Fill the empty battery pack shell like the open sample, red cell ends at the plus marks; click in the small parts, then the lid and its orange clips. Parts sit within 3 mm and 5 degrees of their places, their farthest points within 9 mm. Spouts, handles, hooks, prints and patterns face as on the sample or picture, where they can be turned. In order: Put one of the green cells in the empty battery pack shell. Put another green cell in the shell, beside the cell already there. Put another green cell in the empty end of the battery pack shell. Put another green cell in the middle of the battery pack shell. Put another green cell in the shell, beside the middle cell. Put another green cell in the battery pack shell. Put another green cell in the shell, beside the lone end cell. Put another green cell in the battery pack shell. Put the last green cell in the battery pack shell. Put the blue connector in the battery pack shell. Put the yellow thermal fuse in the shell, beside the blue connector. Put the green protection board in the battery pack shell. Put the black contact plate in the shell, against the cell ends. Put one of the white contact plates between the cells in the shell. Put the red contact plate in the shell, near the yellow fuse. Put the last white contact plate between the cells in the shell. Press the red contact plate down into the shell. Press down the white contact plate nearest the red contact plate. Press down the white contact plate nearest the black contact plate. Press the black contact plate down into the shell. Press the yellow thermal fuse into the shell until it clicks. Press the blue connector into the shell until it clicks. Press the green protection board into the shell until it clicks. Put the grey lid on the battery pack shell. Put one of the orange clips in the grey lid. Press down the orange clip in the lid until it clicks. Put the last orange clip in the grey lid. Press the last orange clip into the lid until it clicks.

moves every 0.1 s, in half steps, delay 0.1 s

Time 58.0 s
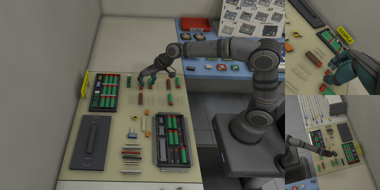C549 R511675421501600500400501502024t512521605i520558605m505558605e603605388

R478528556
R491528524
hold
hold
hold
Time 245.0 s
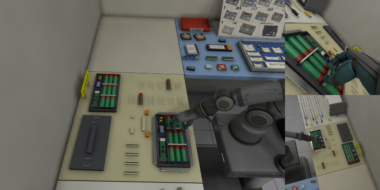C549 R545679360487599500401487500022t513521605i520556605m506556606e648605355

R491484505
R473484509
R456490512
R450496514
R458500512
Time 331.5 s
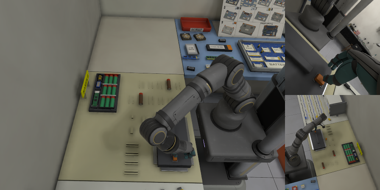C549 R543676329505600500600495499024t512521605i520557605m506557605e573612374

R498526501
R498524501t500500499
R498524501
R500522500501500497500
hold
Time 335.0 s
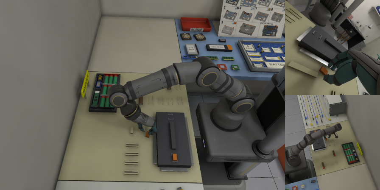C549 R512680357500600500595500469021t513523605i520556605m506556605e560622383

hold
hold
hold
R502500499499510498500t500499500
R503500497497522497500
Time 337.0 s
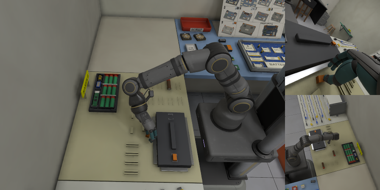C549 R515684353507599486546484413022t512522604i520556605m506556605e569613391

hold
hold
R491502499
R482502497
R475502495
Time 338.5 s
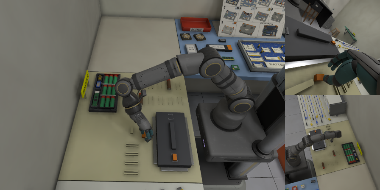C549 R510682353507599489559487420022t513522604i520556605m506556605e564617390

R489494512509432510500e468538466
R491492511510432511500e474534464
R490494509508434512500
R492494509506444511500
R494494506504456507500
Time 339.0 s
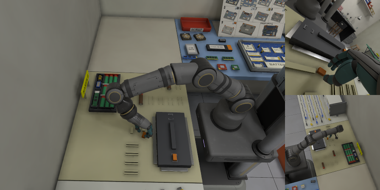C549 R508681355502600498591498459022t513522604i520556605m506556605e557626383

R497496505504474505500
R499498503
R501500502500496500500
hold
hold
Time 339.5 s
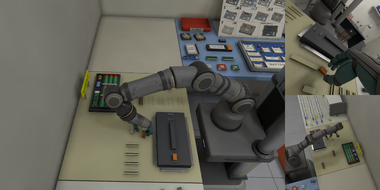C549 R507680356500600500595500470022t513522604i520556605m506556605e557627382

R501498502500500500500
hold
hold
hold
hold
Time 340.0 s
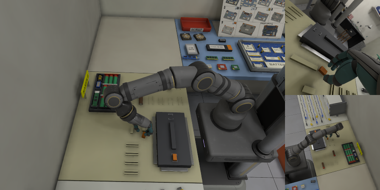C549 R508680356500600500595500470022t513522604i520556605m506556605e557627382

hold
hold
R509514503t500499500i500501500m500501500
R516526505
R516536505
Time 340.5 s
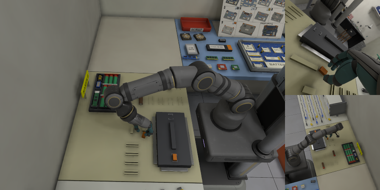C549 R508681356500600500595500470022t513522604i520557605m506557605e557627382

R512536504
R505526503
hold
hold
hold
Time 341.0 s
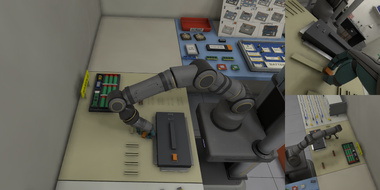C549 R510687356500600500595500470023t513521604i520557605m506557605e558625383

hold
hold
hold
hold
hold
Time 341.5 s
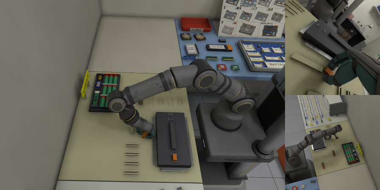C549 R510687356500600500595500470023t513521604i520557605m506557605e558625382

Rt500501500i500499500m500498500
Rt500505500i500496500m500495500
Rm500495500
Ri500495500m500495500
Rt500504500i500495500m500494500
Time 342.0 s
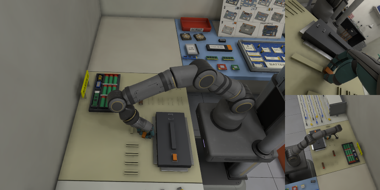C549 R510687356500600500595500470015t513526604i520553605m506552605e558625382

Ri500495500m500494500
Rt500499500i500495500m500499500
Rt500502500i500499500m500498499
Rt501508498i500499499m499497498
Rt501511497i500498499m499496498
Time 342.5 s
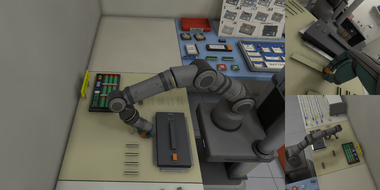C549 R510687356500600500595500470012t513525605i520550606m506549606e558625382

Rt501509497
R501488502t500509497i499495498m500495498
R501472502t500508498
R503444503500498500500
R509422508500496500500
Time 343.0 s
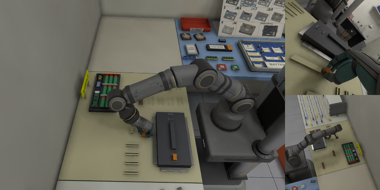C549 R510683356500600500595500470010t513527604i520550605m505549605e558624383

R536422526500488500500
R571442550500478500500
R601466570500470500500
R617484580500466500500
R614496578502466499500
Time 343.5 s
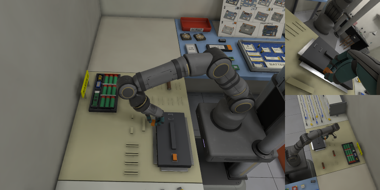C549 R524672366499600500599501484010t513527605i520549605m505549605e572611387

R603504571501468497500
R574514553501476497500
R547522533
R522522516
hold
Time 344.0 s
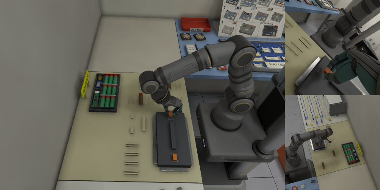C549 R538674375500600500600500499010t513527605i520549605m505549605e584604389

hold
hold
hold
hold
hold
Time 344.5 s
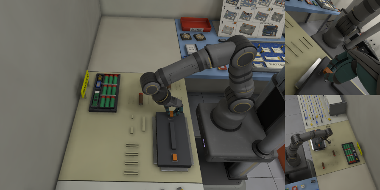C549 R539676376500600500600500499010t513527605i520549605m505549605e585604389

hold
hold
hold
hold
Rt501510497i500497499
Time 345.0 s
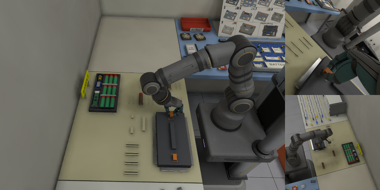C549 R539676376500600500600500499010t513527605i520549605m505549605e585604389

R498504501497498499500
R498514501495496497500
R498520501492494496500
R501522502
R501516502
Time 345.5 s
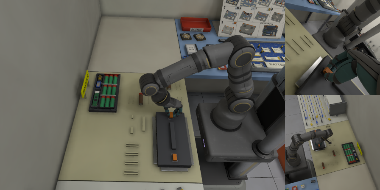C549 R539678376501600498600499502010t513527604i520550605m505549606e584604389

R501510502
hold
hold
hold
hold
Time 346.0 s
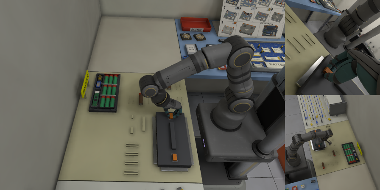C549 R539680376502600497600498502010t513527604i520550605m505549606e583605389

hold
hold
Rt501506499i499498500m500497499
Rt500501500i500499500m500499500
Rt500499500i500501500m500501500
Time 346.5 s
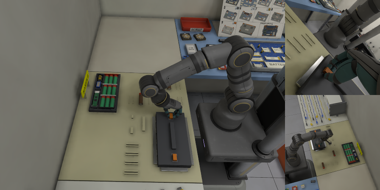C549 R539680376502600497600498502010t513527605i520550605m506549606e583605389

Rt500499500i500502500m500502500
Rt500498500i500503500m500502500
Rt500498500i500503500m500503500
Rt500495500i500505500m500507500
Rt500497500
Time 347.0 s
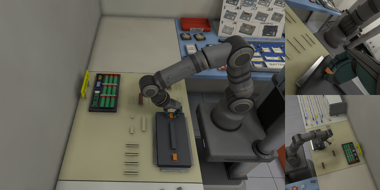C549 R539680376502600497600498502017t513524605i520553605m506552606e583605389

hold
hold
R500492500
R502476499m500500499
R508464498502502499500
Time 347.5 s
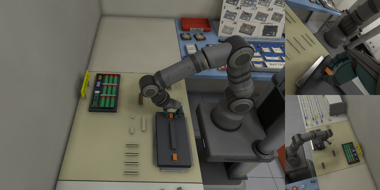C549 R539679376502600497600498502024t513521605i520557605m506558606e583605389

R520466496504504494500
R526478496506504494500
R522490497
hold
hold
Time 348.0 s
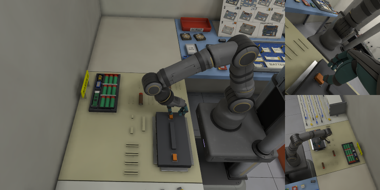C549 R543674375504600500600496500024t513521605i520557605m506558605e586603389

hold
hold
hold
hold
hold
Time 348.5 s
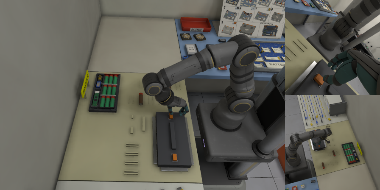C549 R543674375504600500600496500024t513521605i520557605m506558605e586603389

hold
hold
R500508500499500498500
R503516501
R503522501501502497500
